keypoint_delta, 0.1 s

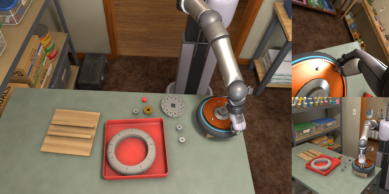R 356 875 470, -8 97 23, 36 24 -90, 0, tips 13 31 105, 20 43 104, 5 45 105, -9 36 47. Base. Camera 984, 0 81 58, 100 0 0

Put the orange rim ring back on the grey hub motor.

R501500500498499504501501496t500498499i500503500m501503500r500500500 B500500500
